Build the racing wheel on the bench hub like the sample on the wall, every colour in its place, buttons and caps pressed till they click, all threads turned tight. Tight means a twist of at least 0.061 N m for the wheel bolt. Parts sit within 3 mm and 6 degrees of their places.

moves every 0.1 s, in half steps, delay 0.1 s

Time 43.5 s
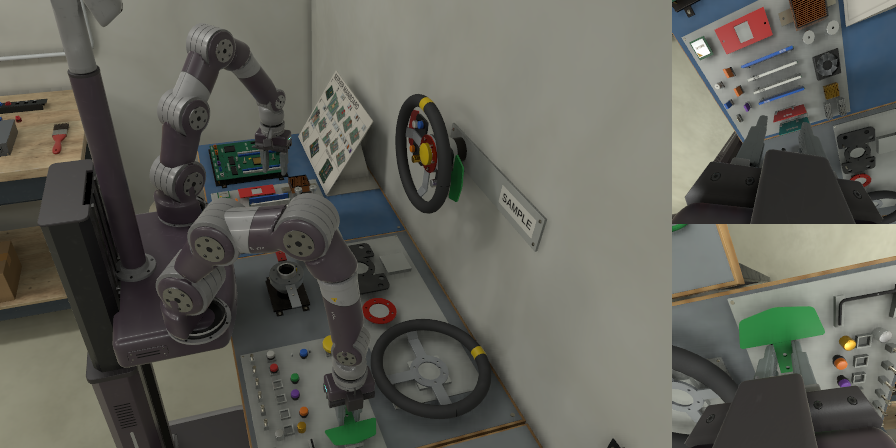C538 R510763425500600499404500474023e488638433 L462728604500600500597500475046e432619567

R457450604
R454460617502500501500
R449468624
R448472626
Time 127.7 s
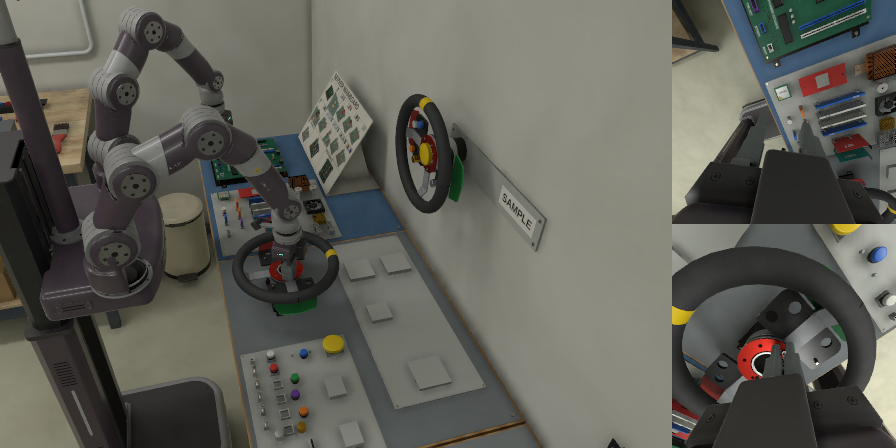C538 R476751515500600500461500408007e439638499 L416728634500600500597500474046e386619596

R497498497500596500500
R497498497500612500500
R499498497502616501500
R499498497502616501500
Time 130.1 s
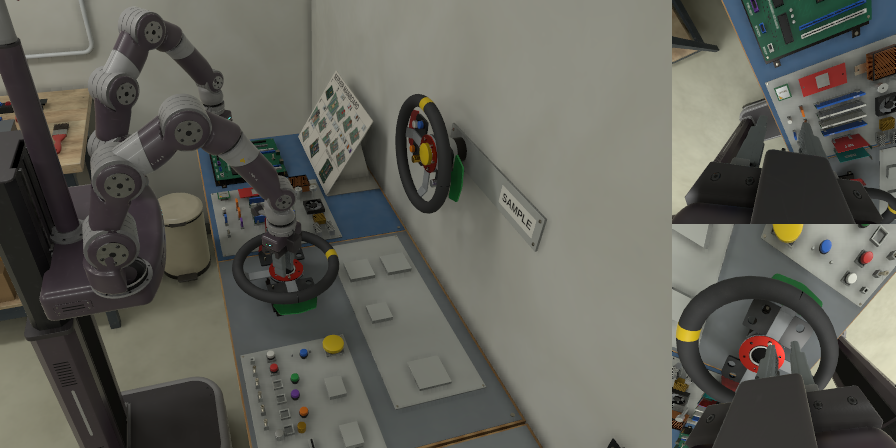C538 R473738506501600500452500412020e431629492 L416728634500600500597500474046e386619596

R473498409498390499500
R471502408498390499500
R471506408498392499500
R472512411496392498500
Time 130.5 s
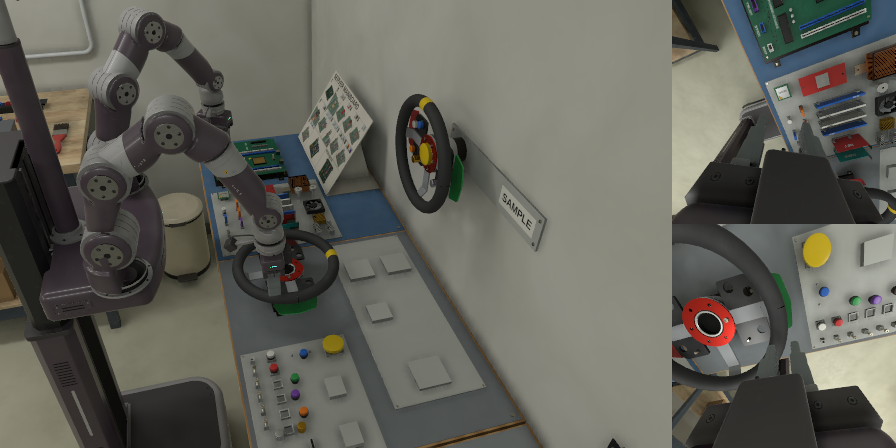C538 R467738486501600501538501407020e426625481 L416728634500600500597500474046e386619596

R473522413496390500500
R475534418496390500500
R476546421496392498500
R477554425496394498500
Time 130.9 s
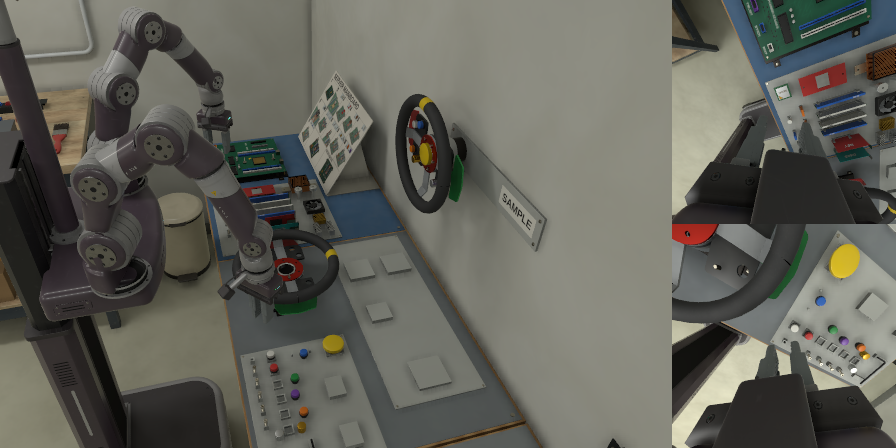C538 R462744471500600501588500453020e427626474 L416728634500600500597500474046e386619597

R478560433496402498500
R480562442498416499500
R484558459498440499500
R489552474498464499500
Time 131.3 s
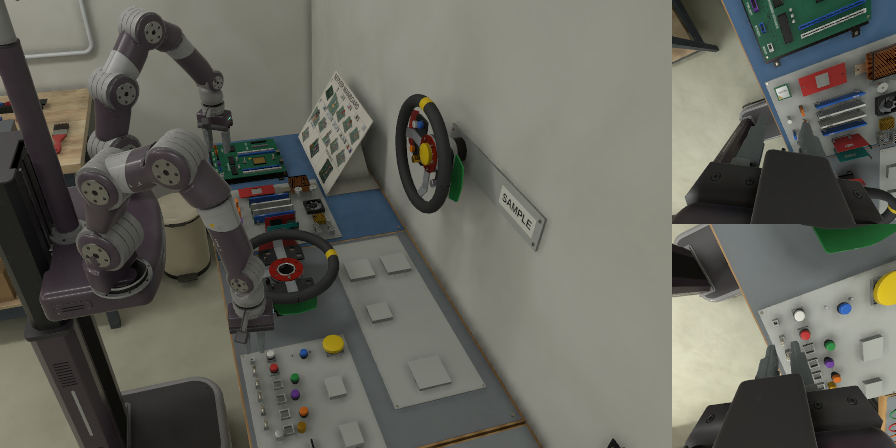C538 R458757458500600501598500521020e434635464 L416728634500600500597500474046e386619597

R495536487498482499500
R498520495
R498508499498500499500
hold
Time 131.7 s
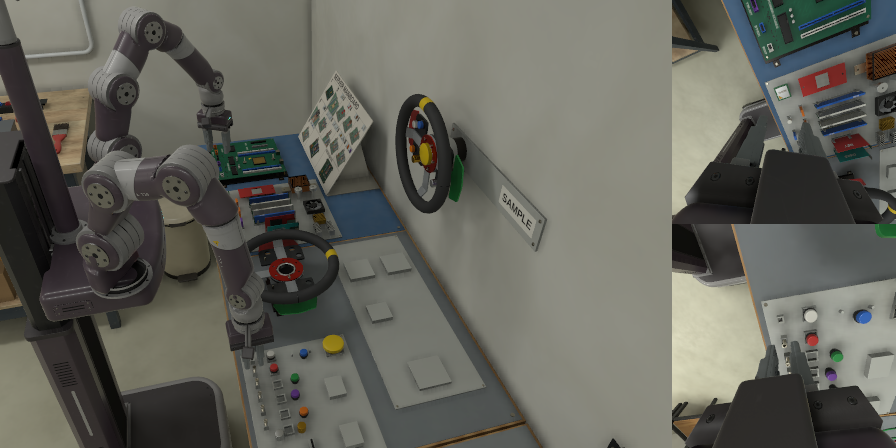C538 R458763456500600500596500528020e437639462 L416728634500600500597500474046e386619596

hold
hold
hold
R498500499
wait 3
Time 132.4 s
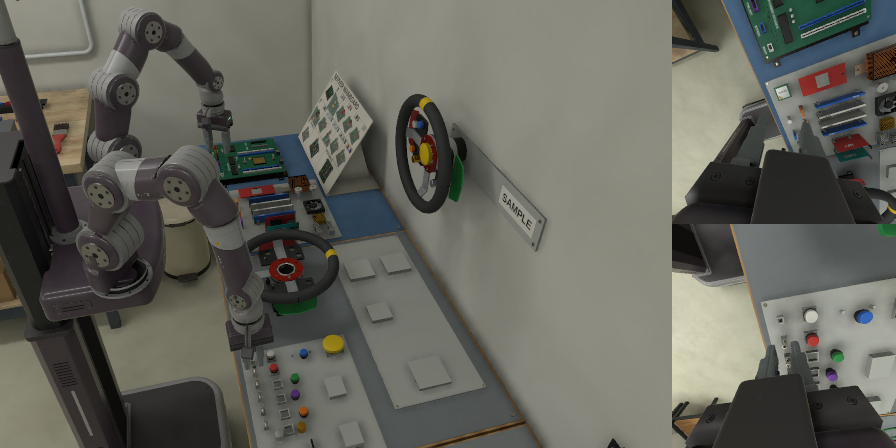C538 R458763456500600500596500528020e438639462 L416728634500600500597500474046e386619596

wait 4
R497498501
hold
hold
hold
R500504500
R500510500
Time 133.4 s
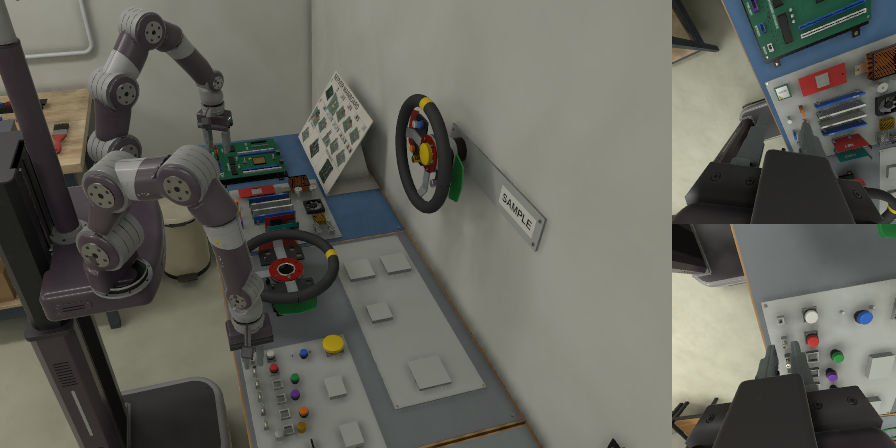C538 R458763457500600500596500528020e437639462 L416728634500600500597500474046e386619596

R498516499
R498518499
R498514499
R498508499
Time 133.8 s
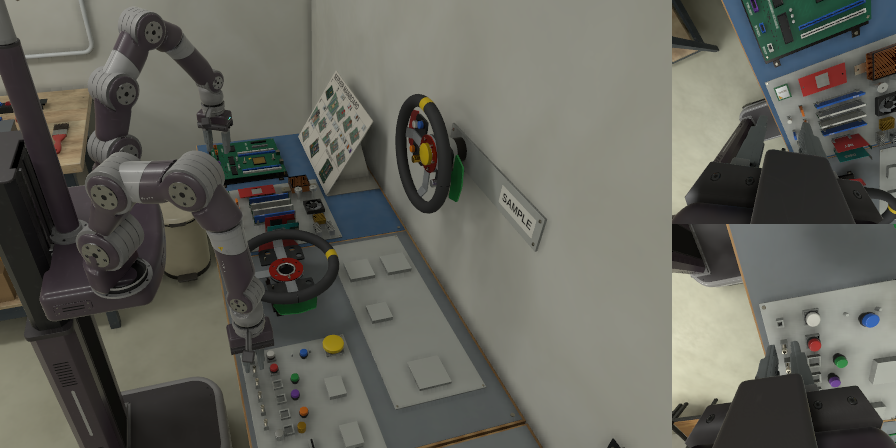C538 R458767457500600500596500528020e440643462 L416728634500600500597500474046e386619596

hold
hold
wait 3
R498498499500500500480
hold
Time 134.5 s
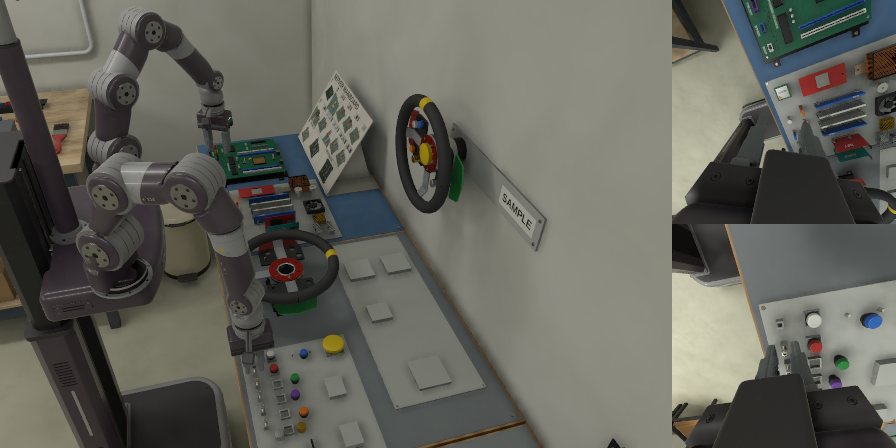C538 R458767457500600500596500528020e440643462 L416728634500600500597500474046e386619596

hold
hold
R497494501
R497484501
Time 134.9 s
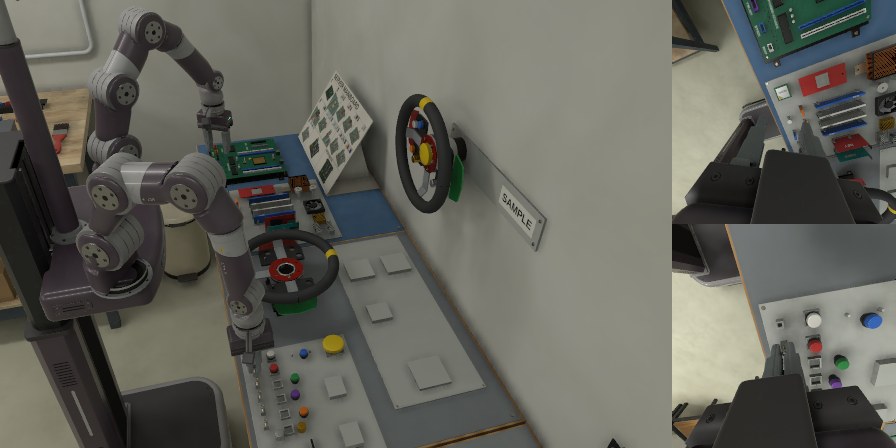C538 R458767457500600500596500528007e440643462 L416728634500600500597500474046e386619596

R499462502
R499436502
R501414513500492500500
R503402529500480500500
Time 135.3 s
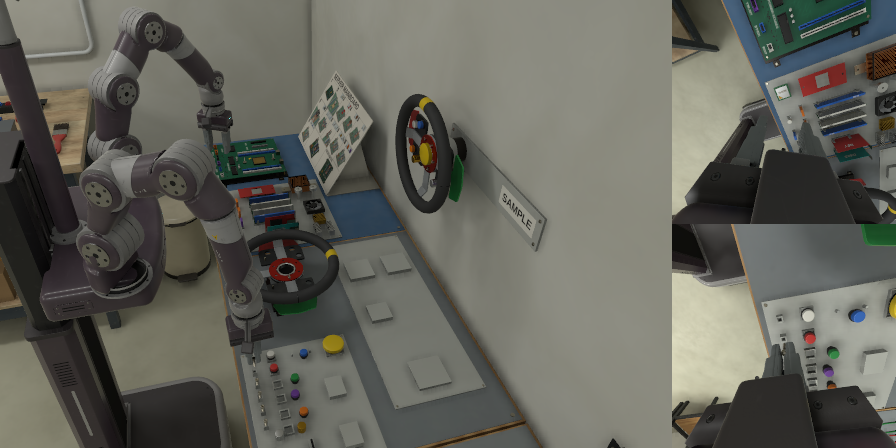C538 R458758457501600500596499528007e436637463 L416728634500600500597500474046e386619596

R508402553500462500500
R511412578501444503500
R514430597501430503500
R517448611502424501500
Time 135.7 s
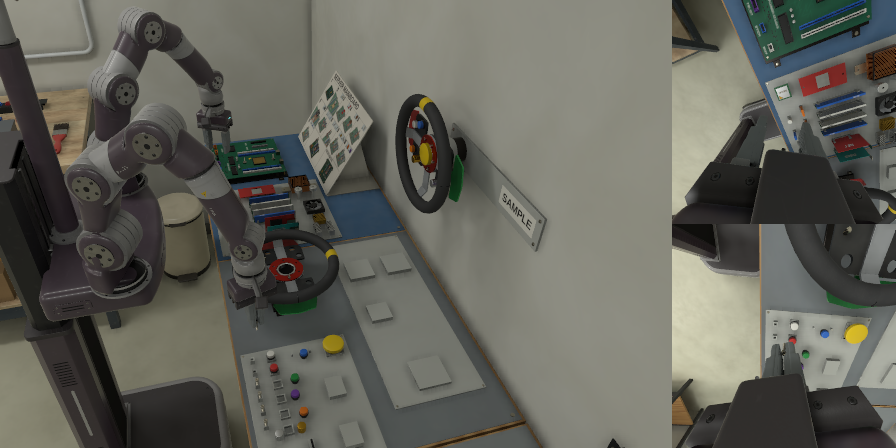C538 R460737472500600498578501562007e422622475 L416728634500600500597500474046e386619596

R519468618504422502500
R519484622504422502500
R518496624502424501500
R517500626503424499500
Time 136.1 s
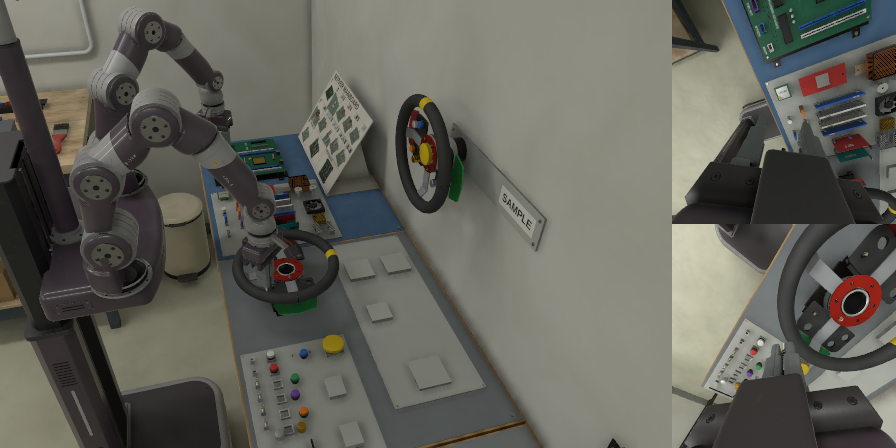C538 R465733497500600498534502594007e422622486 L416728634500600500597500474046e386619596

R517504626504424500500
R518506624504424502500
R516514613502432501500
R512528596503446499500
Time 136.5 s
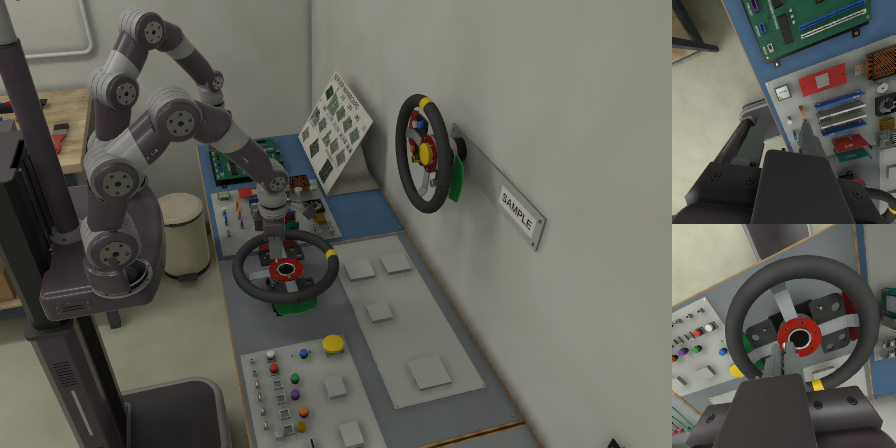C538 R469735522499600498483502598007e427628499 L416728634500600500597500474046e386619596

R509540568504466500500
R506544539503484499500
R502538516
R501526503
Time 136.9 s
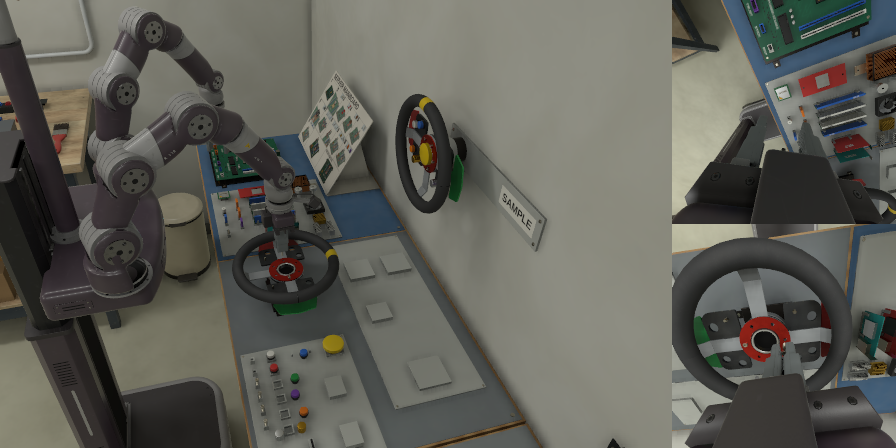C538 R471743532500600499467501595007e432635506 L416728634500600500597500474046e386619596

R500512500
hold
hold
hold
hold
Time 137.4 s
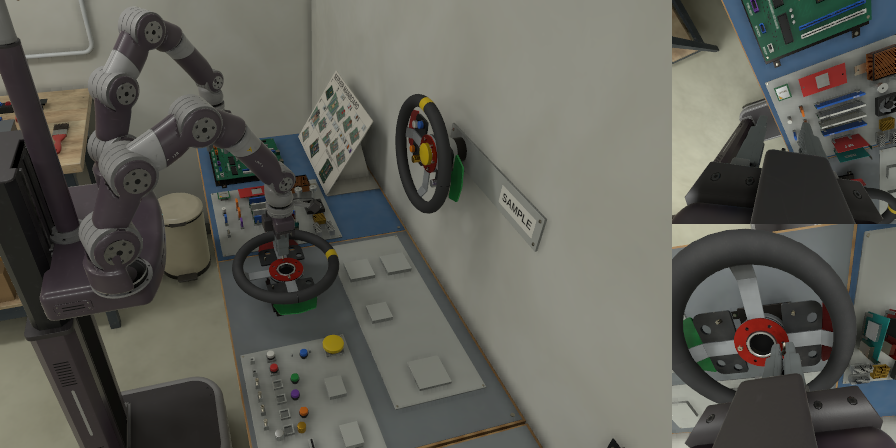C538 R471745532500600499467501595007e433636507 L416728634500600500597500474046e386619596

hold
hold
hold
R498498495
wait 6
R499500497
R502500496502500501500
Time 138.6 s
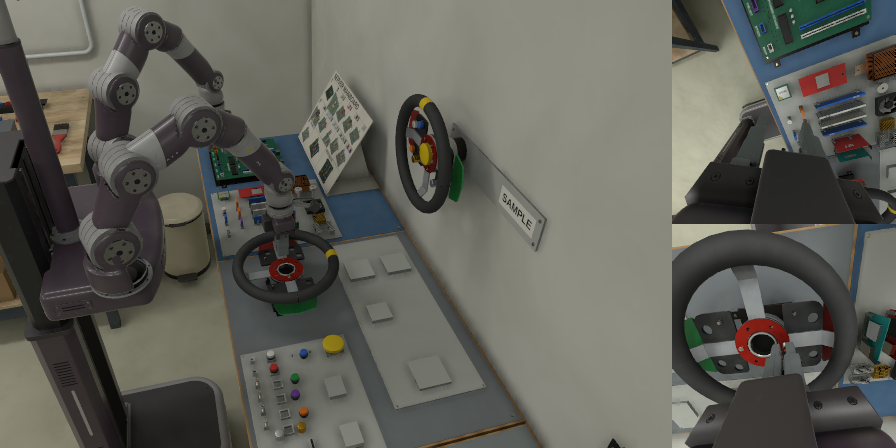C538 R471745532500600499467501595007e433635507 L416728634500600500597500474046e386619596

R502502496
R500504496
R500508496
R499508497
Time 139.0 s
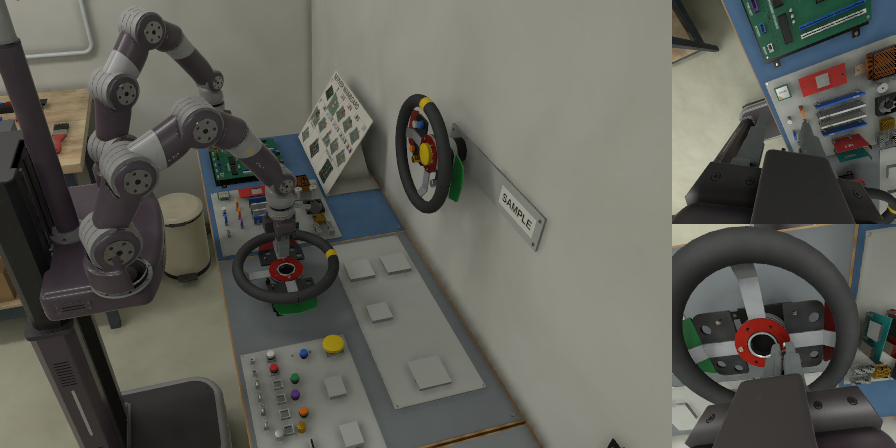C538 R471746531500600500467500595007e433636506 L416728634500600500597500474046e386619596

R499510497
R499510497
R499510497
R499508497
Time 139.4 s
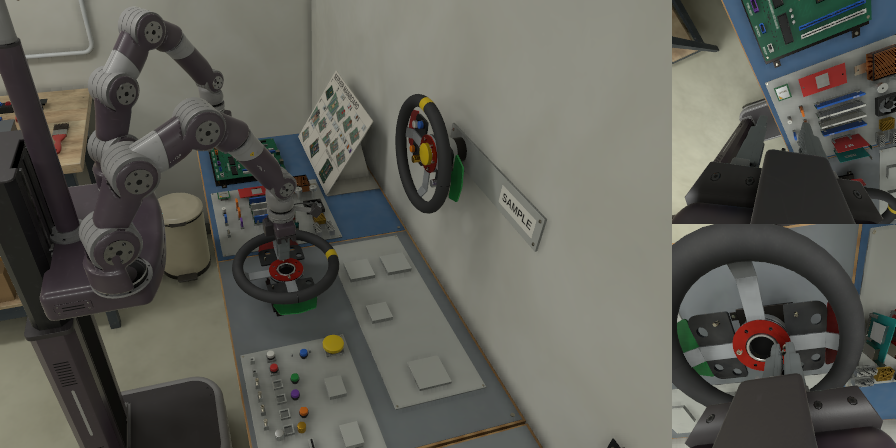C538 R471748532500600500467500595007e434637507 L416728634500600500597500474046e386619596

R499508497501500498500
R499510497
R496510498
R496508498
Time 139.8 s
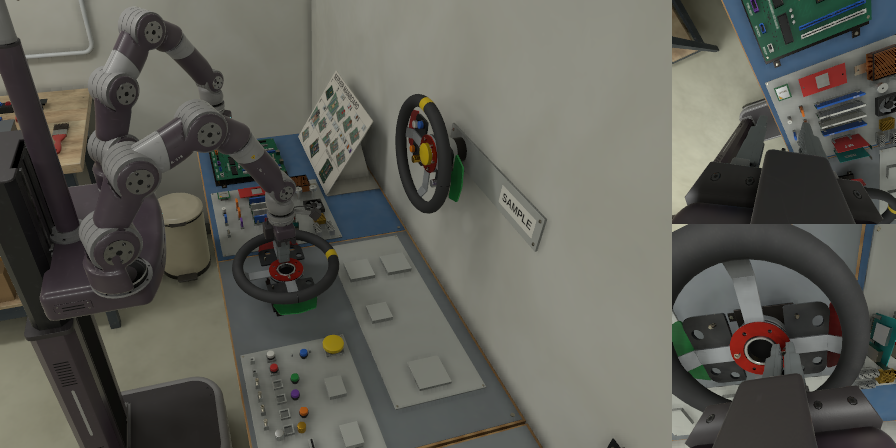C538 R471750532500600500467500595008e435639508 L416728634500600500597500474046e386619596

R499506497
hold
R499498497
hold
hold
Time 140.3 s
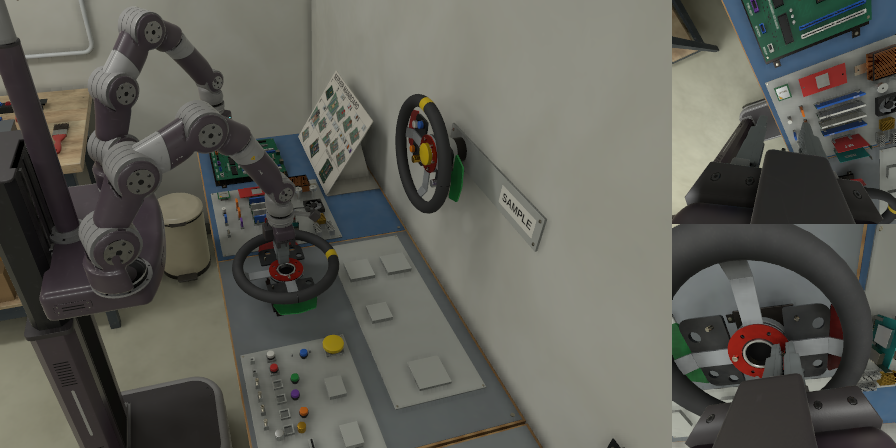C538 R471751532500600500467500595007e435639508 L416728634500600500597500474046e386619596

hold
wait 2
R499498497500550500500
R499500497499600502500
R499500497499622502500
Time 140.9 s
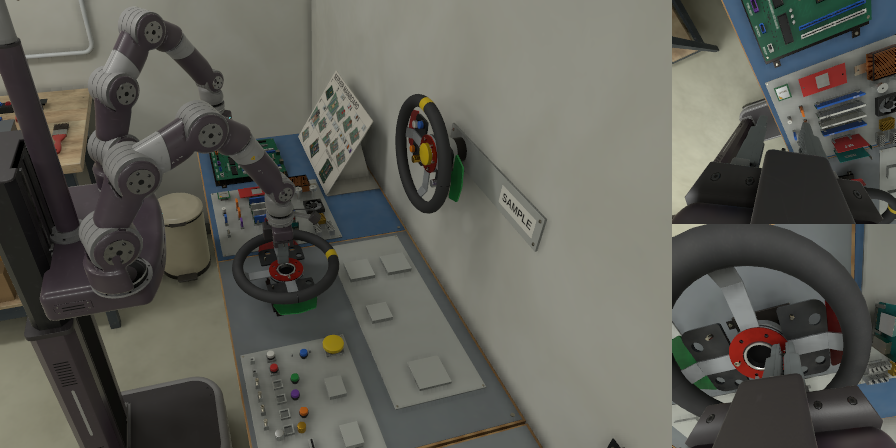C538 R471751532500600500491500600007e435639508 L416728634500600500597500474046e386619596

R500500496500622500500
R500500496500622500500
R498500495501624503500
R498500495501624503500
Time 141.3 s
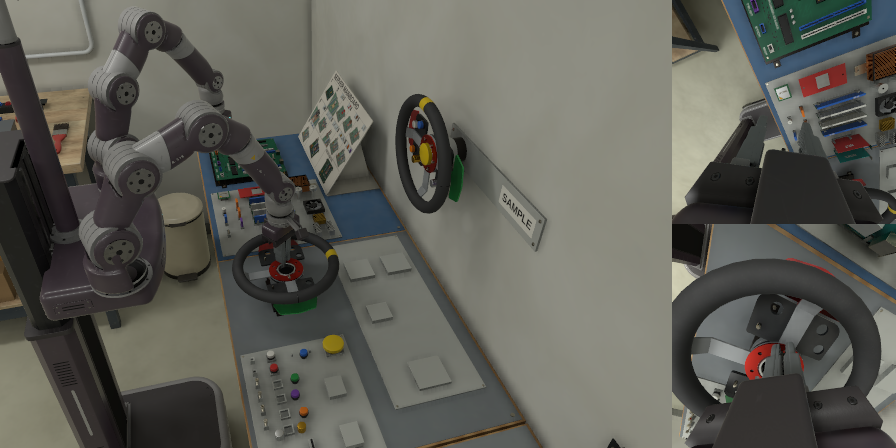C538 R471751532500600501579499562007e435639508 L416728634500600500597500474046e386619596

R499500493499624502500
R497500492499624502500
R497500492499624502500
R494500493498624504500
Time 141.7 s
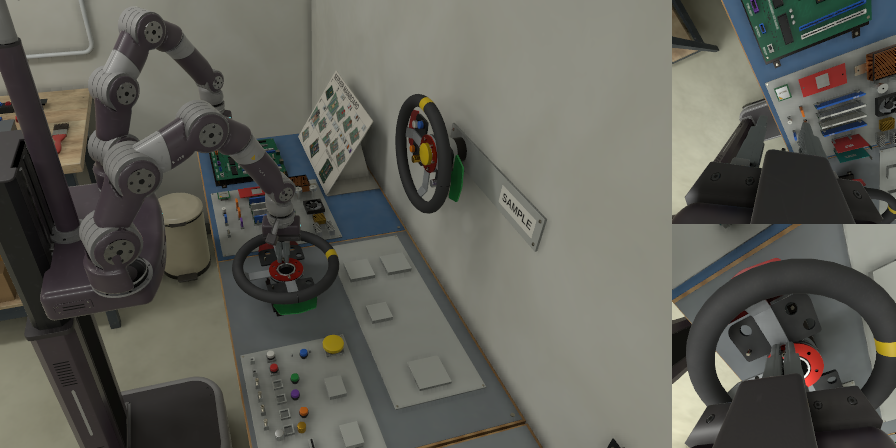C538 R471751532501600501599499488007e435639508 L416728634500600499597500474046e386619596

R494500493498622504500
R494500493500622504500
R492500492501624503500
R492500492499624502500
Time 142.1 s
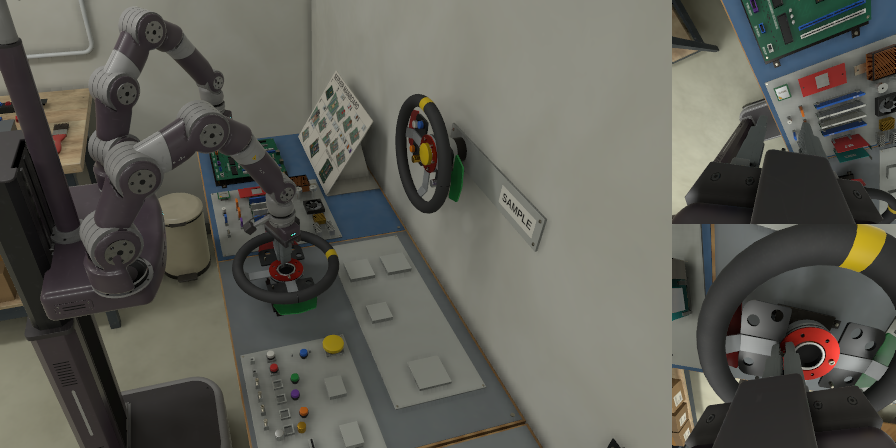C538 R472751532501600501553500415007e435639508 L416728634500600500597500474046e386619596

R492500494500624504500
R492500494500624504500
R491500496500624504500
R493500497501624503500
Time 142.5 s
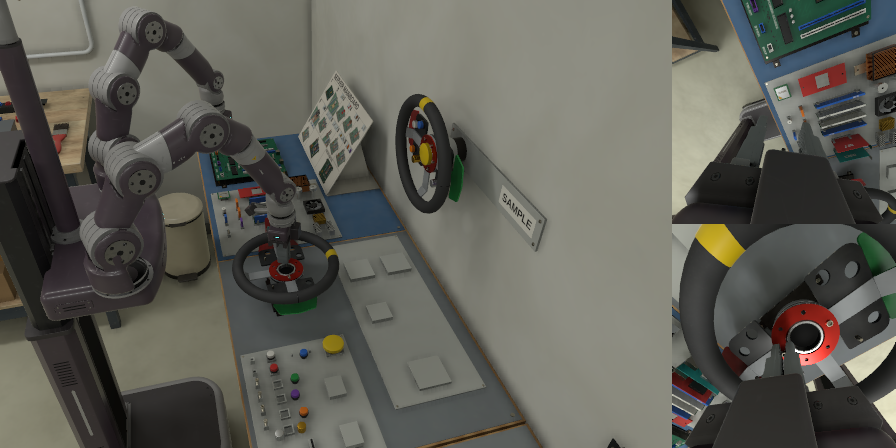C538 R472751532501600500467501406007e435639508 L416728634500600500597500474046e386619596

R493500497501624503500
R493500497501622503500
R492500499501622503500
R494500500501624503500
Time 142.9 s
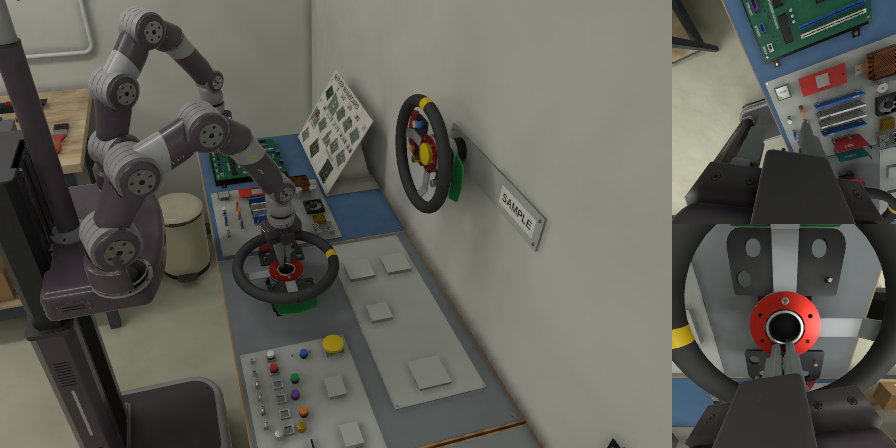C538 R471751532501600500406501466007e435639508 L416728634500600500597500474046e386619596

R494500500501624503500
R494500500501624503500
R496500498501616503500
R496500498501574503500
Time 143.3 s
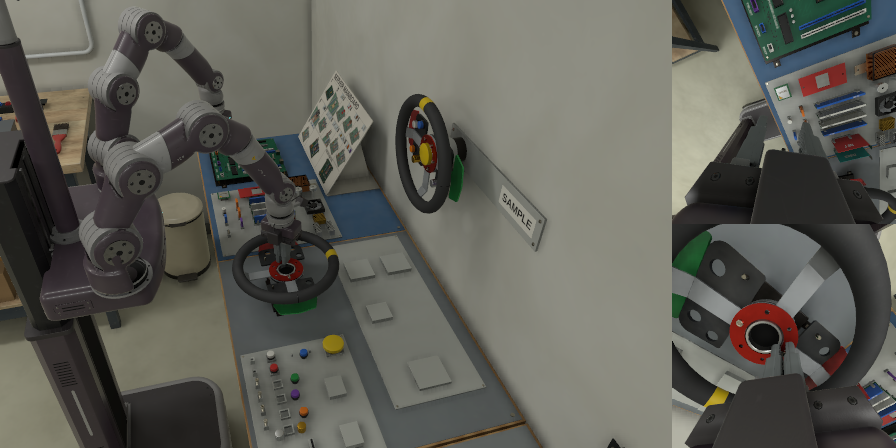C538 R471751532500600500420500560007e435639508 L416728634500600500597500474046e386619596

R496500498502530501500
hold
R496500498500500500500
hold
hold
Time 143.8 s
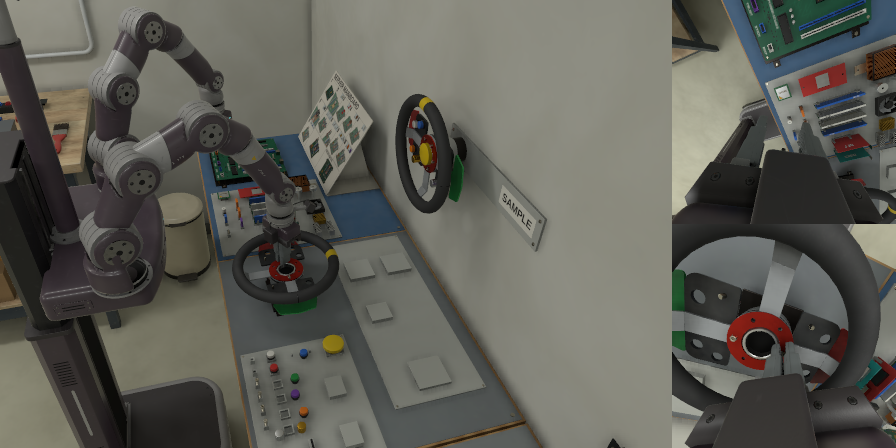C538 R471751532500600500429500570007e435639508 L416728634500600500597500474046e386619596

R496500498500450500510
R496500498500400500508
R499500497501376498500
R501500498501374498500
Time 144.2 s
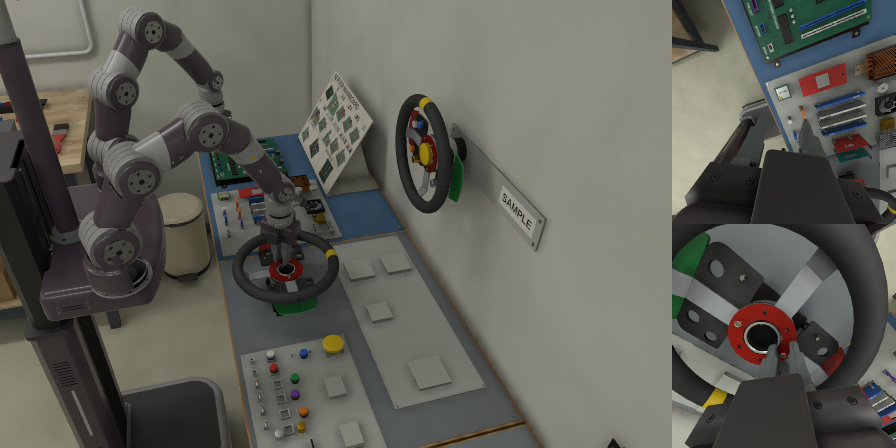C538 R471751532500600500405500532015e435639508 L416728634500600500597500474046e386619596

R501500498500374500500
R501500498500376500500
R501500498501376498500
R499498497501376498500
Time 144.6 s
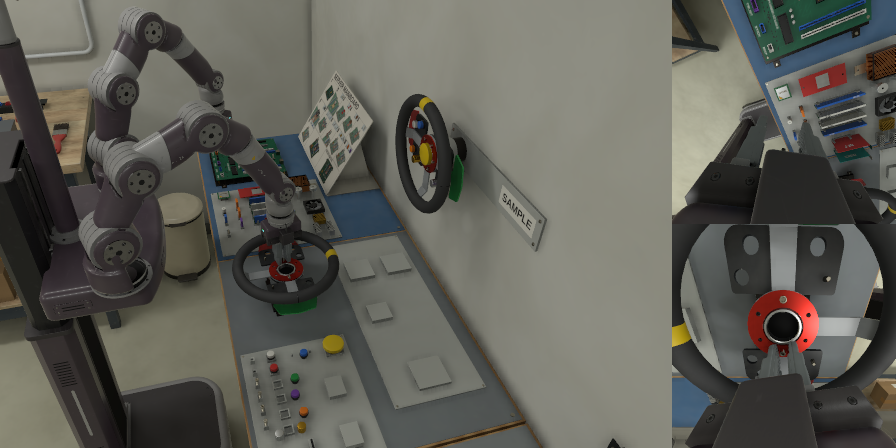C538 R471751532500600500416500445015e435639508 L416728634500600500597500474046e386619596

R499500497501376498500
R499498497501376498500
R499498497501376498500
R499498497500376500500
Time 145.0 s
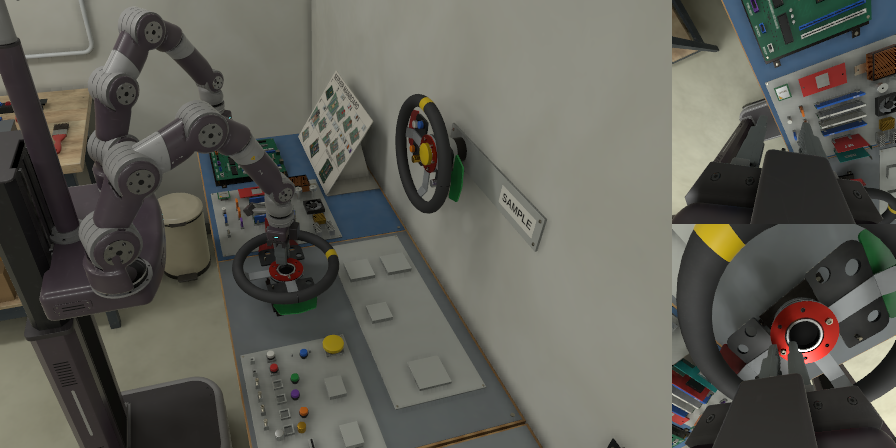C538 R471751532500600501490501400015e435639508 L416728634500600500597500474046e386619596

R499498497498376499500
R499498497499376497500
R499498497501376498500
R499498497501376498500
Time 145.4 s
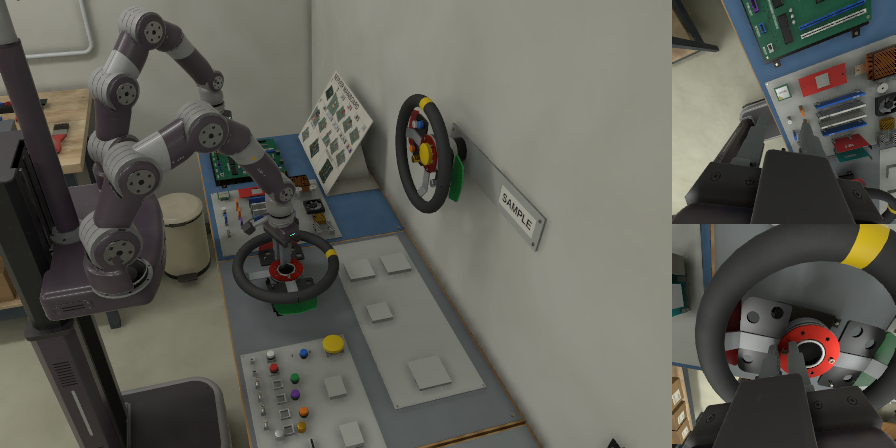C538 R471751532500600500579500439015e435639508 L416728634500600500597500474046e386619596

R499500497501376498500
R498500499501376498500
R498498499499376497500
R499498497499376497500
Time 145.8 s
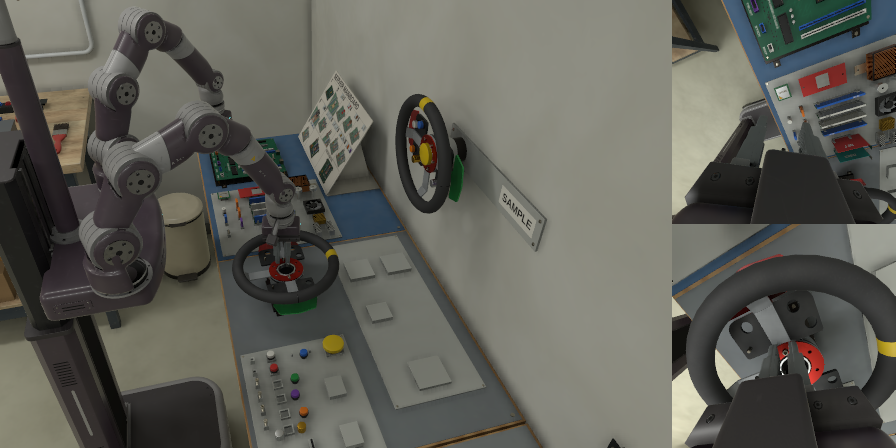C538 R471751532500600501597500524015e435639508 L416728634500600500597500474046e386619596

R499498497501376498500
R499498497500376500500
R499498497501376498500
R499498497501376498500
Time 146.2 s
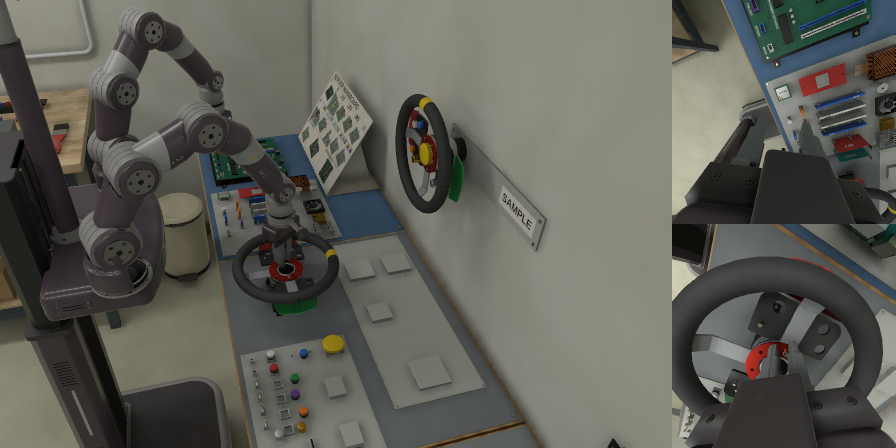C538 R471751532500600500552500586015e435639508 L416728634500600500597500474046e386619596

R499498497501376498500
R498498499499384497500
R498498499501426498500
R499498497500472500500
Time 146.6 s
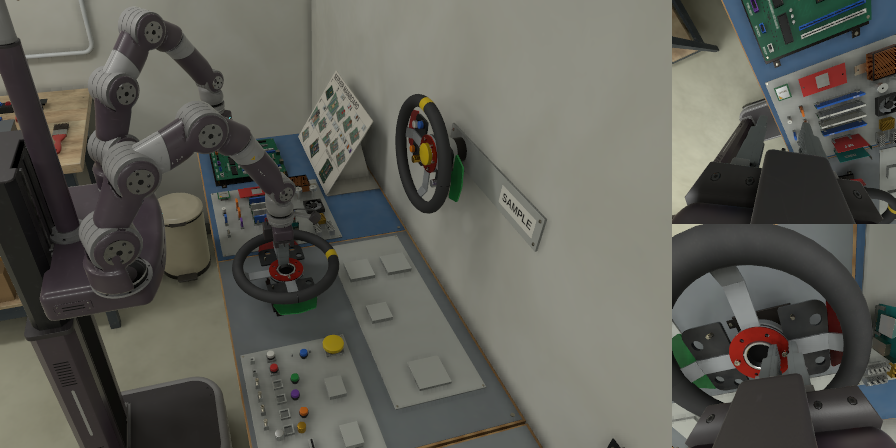C538 R471751532500600500468500595015e435639508 L416728634500600500597500474046e386619596

hold
hold
R499498497500550500485
R499498497500600500500
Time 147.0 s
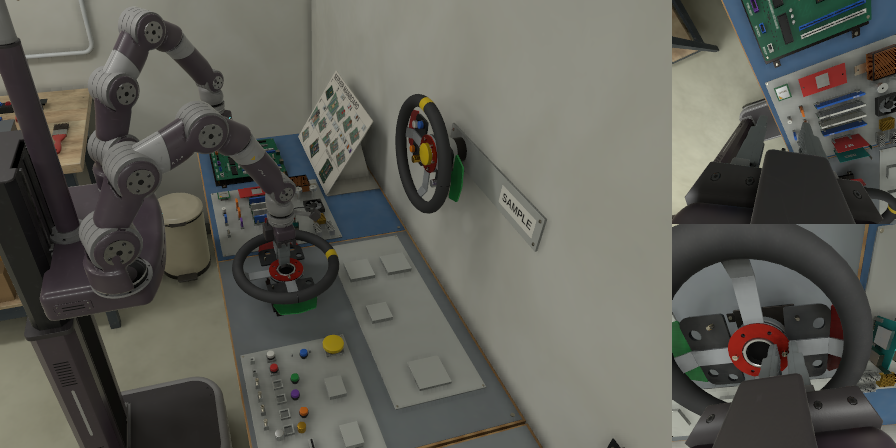C538 R471751532500600500478500598007e435640508 L416728634500600500597500474046e386619596

R499498497500622500500
R497498497502624501500
R498498495502624501500
R498498495499624502500
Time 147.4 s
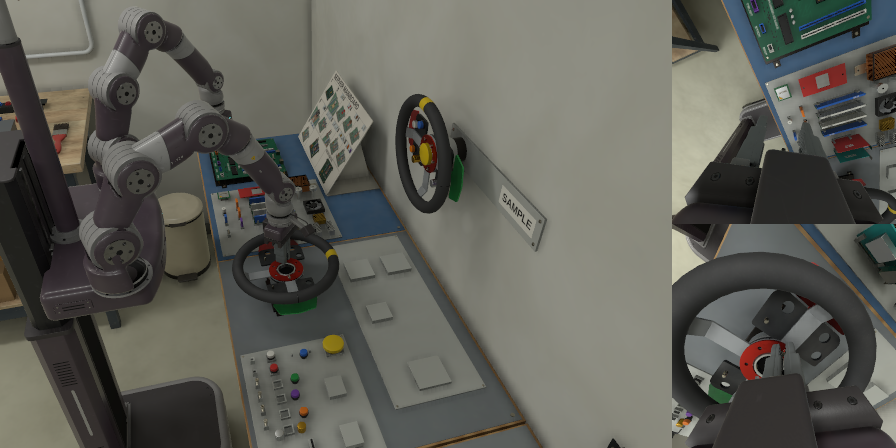C538 R471751532501600501562499579007e435639508 L416728634500600500597500474046e386619596

R498498495498624504500
R496498494499624502500
R496498494499624502500
R496498494499624502500
